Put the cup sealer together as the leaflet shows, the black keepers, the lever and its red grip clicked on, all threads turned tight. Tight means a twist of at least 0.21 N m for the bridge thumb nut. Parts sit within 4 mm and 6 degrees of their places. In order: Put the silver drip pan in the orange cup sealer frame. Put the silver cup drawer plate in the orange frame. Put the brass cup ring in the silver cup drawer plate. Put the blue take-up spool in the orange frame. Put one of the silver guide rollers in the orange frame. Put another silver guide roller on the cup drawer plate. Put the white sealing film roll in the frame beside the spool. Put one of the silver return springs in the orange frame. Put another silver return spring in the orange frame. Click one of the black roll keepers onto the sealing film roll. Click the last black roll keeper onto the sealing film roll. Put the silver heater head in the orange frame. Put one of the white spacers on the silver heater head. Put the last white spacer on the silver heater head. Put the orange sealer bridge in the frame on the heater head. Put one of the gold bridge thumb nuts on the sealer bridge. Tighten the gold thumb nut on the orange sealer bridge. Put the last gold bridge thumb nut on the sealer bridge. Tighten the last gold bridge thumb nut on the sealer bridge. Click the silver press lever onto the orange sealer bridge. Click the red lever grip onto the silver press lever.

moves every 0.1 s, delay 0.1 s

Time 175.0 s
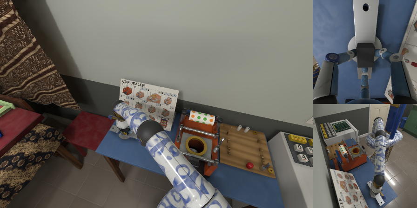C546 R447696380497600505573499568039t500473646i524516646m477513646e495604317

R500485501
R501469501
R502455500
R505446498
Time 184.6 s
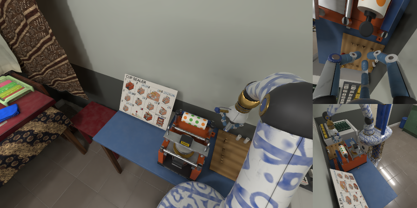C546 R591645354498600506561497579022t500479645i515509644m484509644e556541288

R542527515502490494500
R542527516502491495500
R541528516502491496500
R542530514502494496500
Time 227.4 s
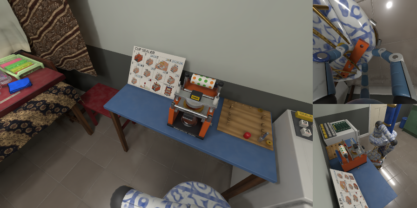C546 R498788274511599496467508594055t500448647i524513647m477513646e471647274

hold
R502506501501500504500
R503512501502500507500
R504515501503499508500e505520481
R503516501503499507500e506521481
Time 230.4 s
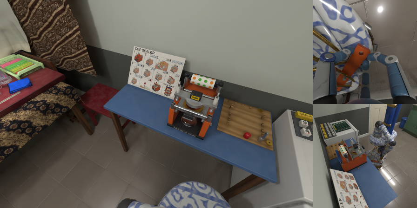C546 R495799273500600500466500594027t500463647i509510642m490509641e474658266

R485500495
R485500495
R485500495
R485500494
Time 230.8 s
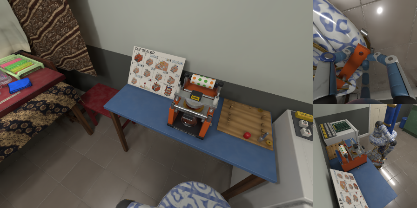C546 R489799271500600500466500594027t500463647i509510641m490509641e473656265

R486500495
R491500497
hold
hold
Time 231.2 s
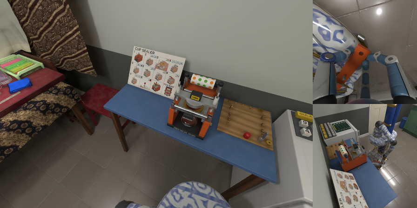C546 R484799269500600500466500594027t500463647i509510642m490509641e473655264

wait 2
Rt500507499i501497500m501496499
Rt500499500i499500500m500499500
Ri501501500m499501500
Rt500499499i502501500m498501500
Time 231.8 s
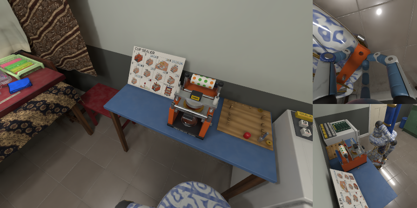C546 R483799269499600500466500594028t500461647i508510641m490509641e473655264

Rt500498499i503501500m497502500
Rt500498500i503502501
Rt500493500i515507503m486507503
Rt500491500i523510504m479510504
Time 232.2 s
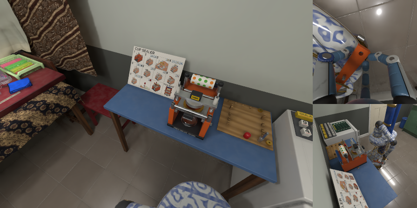C546 R483799269500600500466500594034t500459647i512512642m487511642e473655265

Rt500494500i521508504m480509504
Rt500499500i514505502m487506502
Rt500503500
Rt500504500m497501501
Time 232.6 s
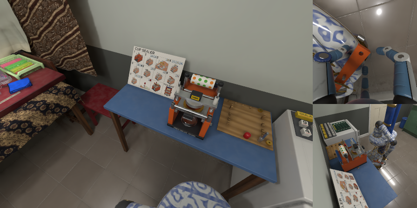C546 R483799269500600500466500594069t500452647i534521646m465520646e473655265

Rt500504500i502501501
R500499500i502500500
R501492500500501500500i501500500m499500500
R504481501500502500500
R510478501500504500500e491482499
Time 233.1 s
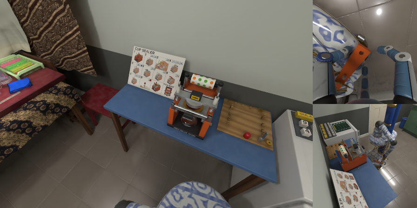C546 R484797269500600500466500594070t500457647i537521647m463521647e472654265

R518484502500507500500e495489501
R525491503500510500500e500498506
R528496504499511500500e504503510
R529499504499511499500
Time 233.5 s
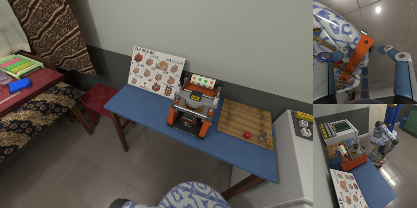C546 R491790270499600500476500597070t500457647i537521647m463521647e470649266

R530500504500512499500
R528500503500511500500
R522499502500509500500
R515499502500506500500
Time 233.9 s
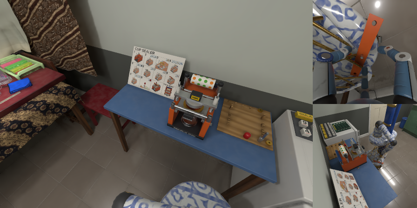C546 R503790272500600499493501600070t500457647i537521647m463521647e473652271

R507500501
hold
hold
hold
hold
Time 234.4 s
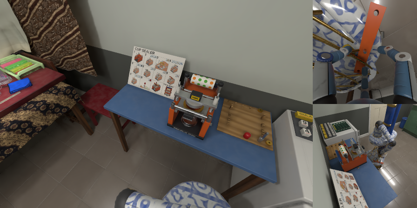C546 R507790272500600499498501600070t500457647i537521647m463521647e474654273

R500500499501502500500t500506500i495497500m505497500
R500501499501503499500t500512500i490495500m510495500
R500503499t500512500i490494500m511494500
R500505500500501500500t500513500i490494500m511494500
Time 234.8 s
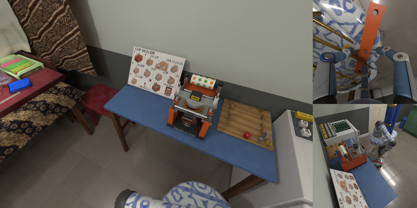C546 R507791272500600500501500600055t500465647i531518647m469518647e474654273

R500507500t500513500i490494500m511494500
R499509500t500513500i489494500m511494500
R500509499t500513500i489494500m511494500
R500508500t500506500i490494500m510494500
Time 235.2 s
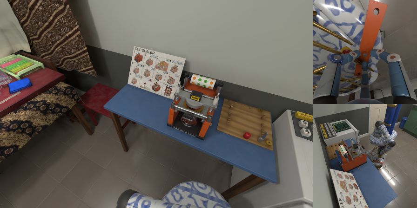C546 R507794272500600500502500600029t500479647i521512647m480512647e475656273

R500507500t500505500i495497500m505497500e502506496
R500506500t500502499i498499499m502499499
Rt500506498i495497497m506497497
Rt500501500i498499500m501499500
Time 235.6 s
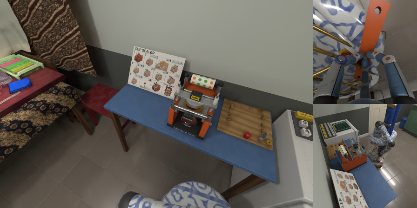C546 R507797272500600500502500600010t500488647i512507646m489507647e476659272

Ri499499500m500499500
Rt500503498i495497497m504498498
R500501500t500507496i491495495m508495495
Rt500505498i494497497m505497497
Rt500505498i493496496m506497497
Rt500509495i488493492m511494493
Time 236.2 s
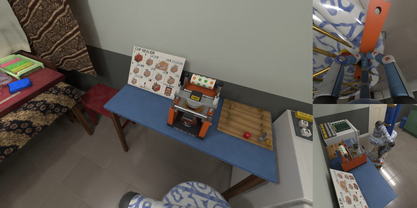C546 R507797272500600500502500600006t500490646i510506646m492505645e477659272

Rt500511494i486491491m513493492
R496500501500502500500t500509495i488493493m510494493
R492500501500504500500t500506497i491494495m507495496
R490500500500505500500t500507496i490494494m508495495
R490500500500505500500t500508496i489493494m510494494
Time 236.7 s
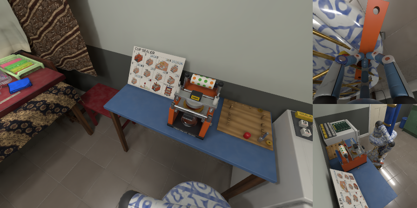C546 R505797272500600500505500600005t500490645i510506645m491505645e476658273

R490500500500505500500t500510495i487492492m512493492
R490500500500505500500i486492492m513492492
R490500500500505500500
R489500500500505501500t500509495i487493492m511493493
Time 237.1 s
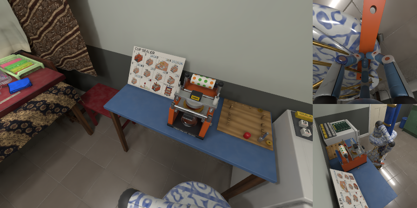C546 R501797272501600500513500599005t500490645i510505645m492505645e476657274

R490500500500505501500t500510495i486493492m512492492
R491500500500505500500
R490500500500505500500t500509495i487494492m510493493
R490500500500505500500t500507496i489494493m509493494
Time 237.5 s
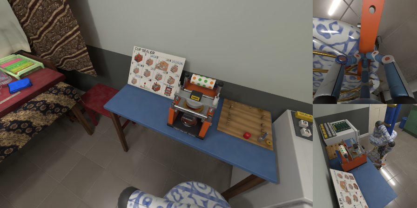C546 R497797272500600500520500598005t500490645i510505645m492505645e476656275

R491500500500505500500t500506497i490495495m507494495
R492500500500505500500
R495500500t500508496i489495494m509494494
Rt500509495i487494492m511493493
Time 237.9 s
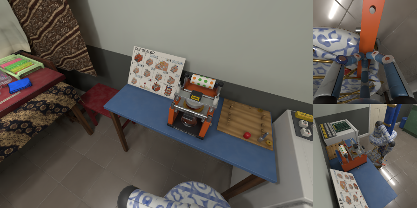C546 R494797272500600500527500596005t500490645i510505645m491505645e476655276

Rt500510495i486493492m513492492
Rt500508496i488494493m510493494
Rt500506497i491495495m508494495
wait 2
Rt500503499i495498498m504497498
Rt500501500i499500500m501500500
Rt500499500i501500500m499501500
Rt500498500i501501500m499501500
Rt500498499i502501499m498501499
Rt500497500i502502500m498501500
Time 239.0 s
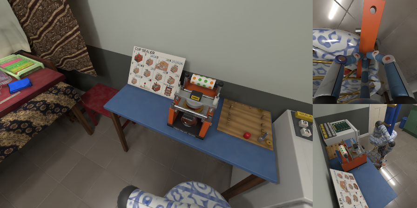C546 R493797272500600500527500596008t500488646i512506646m490506646e476655276

Rt500490500i508505500m492505500
R500500500t500484501i513507501m487507501
Rt500477501i517510501m484509501
Rt500477500i519511501m483510501
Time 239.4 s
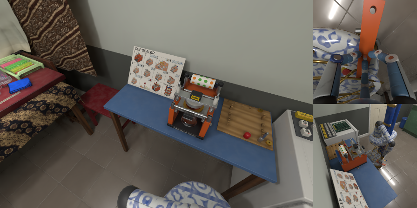C546 R493797272500600500527500596025t500479646i518510646m483510645e476655276

Rt500486500i520512500m486508501
Rt500495500i511506500m490506500
Ri502502500
Ri498499500
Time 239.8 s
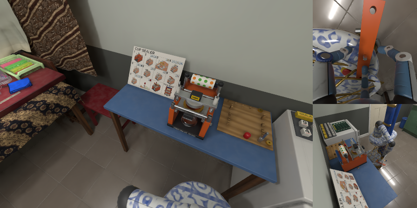C546 R493797272500600500527500596069t500457646i539522646m466520647e476655276

Ri497499500
R500499500
R498494500500499500500
R494488501500496500500
R490487501500493500500
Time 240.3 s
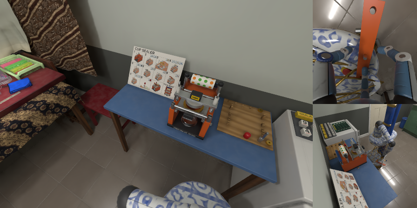C546 R493796272500600500527500596069t500458646i537522646m463521646e475654276

R486493501500490500500
R484498501500489500500
R483499501500488500500
R483500501500488500500
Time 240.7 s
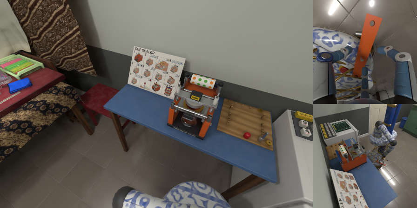C546 R487792273500600500513500599069t500458646i536521646m463521646e472650274

R483500501500488500500
R484500501500489501500
R486500501500490501500
R491500501500493500500
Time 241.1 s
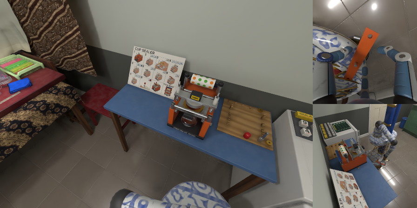C546 R480792273500600500495500600069t500458646i536521646m463521646e471649272

R496499500
hold
hold
hold
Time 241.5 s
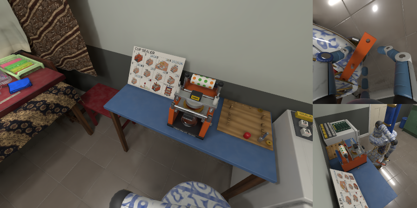C546 R477792273500600500489500599069t500458646i536521646m463521646e471648271

hold
R498505501
R497510501
R498514501
R499515500
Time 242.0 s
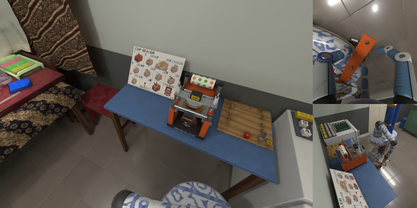C546 R476795273500600500489500599069t500458646i536521646m463521646e472650272

R500513500
R500510500
R500506500
hold
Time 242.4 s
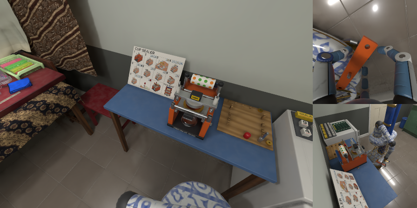C546 R476801273500600500489500599069t500458646i536521646m463521646e475656272

hold
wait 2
Rt500505500i496497500m504497500
Rt500511500i491494500m509495500
Rt500512500i490494500m510494500
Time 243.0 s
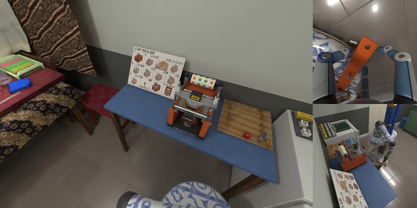C546 R476801273500600500489500599064t500461646i534520646m465520646e475657272

Rt500512500i490494500m510494500
Rt500497500i490494500m510494500
Ri490493500m499500500
Rt500500499m500499499
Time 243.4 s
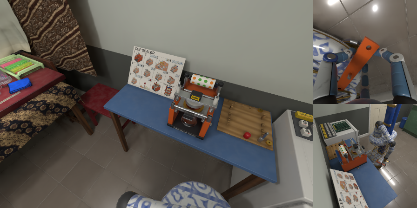C546 R476801274500600500489500599045t500465647i524515647m476515647e475657272

R500500500t500511498i496496497m506496497
Rt500517496i491493494m514492495
Rt500520494i486490491m518490493
Rm513490494
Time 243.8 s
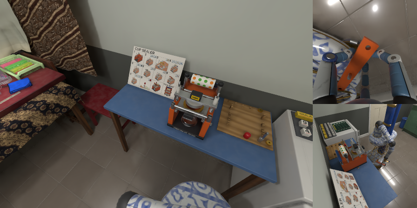C546 R476801273500600500489500599037t500467647i518514646m481514645e475657272

Rt500518494i490488494m508490496
Ri494488495m504489496
Ri495488495
hold
Ri496487496m504488496
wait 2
R499496500i497487496m503488497
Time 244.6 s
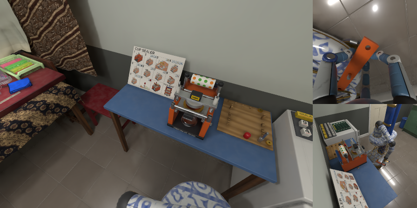C546 R476801274500600500489500599033t500467647i515513644m485513644e475657272

R498493500
R497492500
R498492500t500519493i498487496m502488496
R498491500
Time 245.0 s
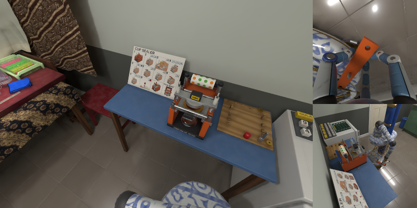C546 R476798274500600500489500599033t500467647i515513644m484513644e474655272

R497492500i499487497
R499495499
Rt500520493i500487498m501488497
hold
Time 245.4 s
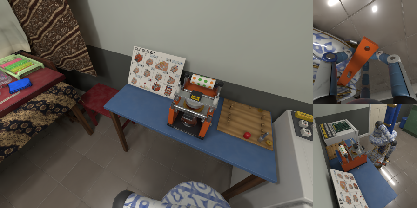C546 R475796273499600500489500599033t500466647i515512643m484512644e472652272

hold
hold
Ri500488498m500487497
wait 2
R499494500
R498489500
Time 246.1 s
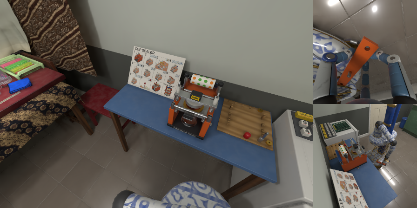C546 R475796273499600500489500599033t500466647i515513644m483512645e472652272

R498487500
R498488500
R498488500e494489496
R498488500e494489496
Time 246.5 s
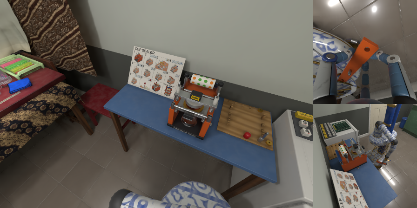C546 R474791273499600500489500599034t500466647i515513644m483512645e470647272

R497487500
R498488500
R499493499
Rm502487495
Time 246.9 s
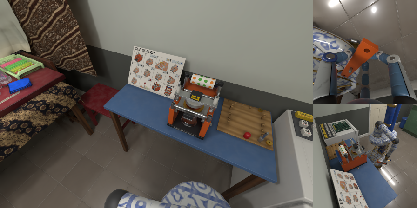C546 R473786273499600500489500599034t500466647i515512644m482512645e468642271

R500499500
R500499500500500499500
hold
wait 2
R503508501
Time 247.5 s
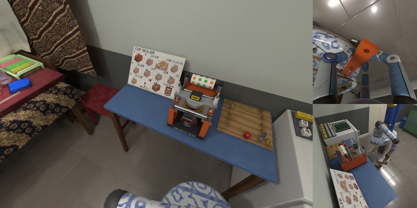C546 R473786273500600500489500599034t500466647i515512644m482512645e468642270

R506517501
R507520500
R506520500
R505518501
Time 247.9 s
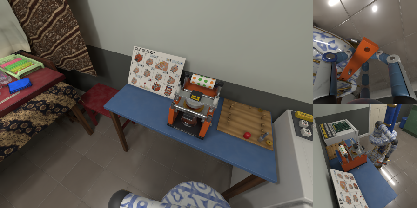C546 R475792273500600500489500599034t500466647i515512644m483512644e470648271

R504514501
R502510500m500488498
R501508499
R500505500
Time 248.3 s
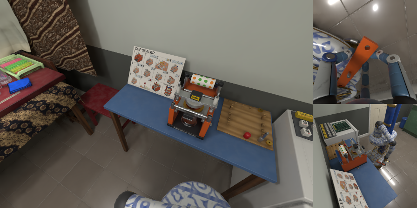C546 R476799274501600500489500599034t500466647i516512645m483512643e474655271

hold
hold
R500499500500500501500
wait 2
R500500500t500516495i496494497m502495499
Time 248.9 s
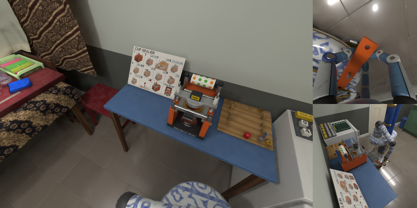C546 R476800274500600500489500599034t500466647i516513645m483512643e475656271

Rt500506499i499497499m500497500
R500500500t500499500i501500500m499500500
R500500500t500498500i502500500
Rt500498500i503500500m498500500
Ri503501500m497500500
Rt500495499i508503500m491503501
Rt500493499i516507501m484507502
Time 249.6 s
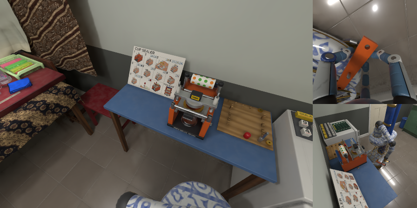C546 R476800274500600500489500599039t500463648i518514645m482513644e475656271

Rt500495499i514505501m485507502
Rt500500499m491504502
Rt500503500
hold
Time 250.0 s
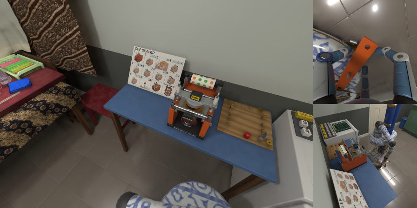C546 R476800274500600500489500599064t500457646i533520646m467520646e475656271

R500498500
R501487500
R503477500
R511479499500502500500
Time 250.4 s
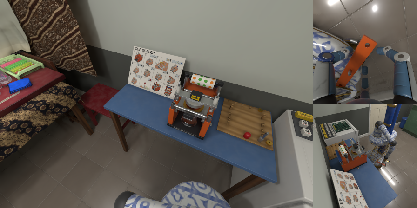C546 R476796274500600500489500599064t500460647i534520646m466520647e473654271

R519486499500503500500
R526493498500504500500
R530498498500505500500
R529500498500504500500e503506500
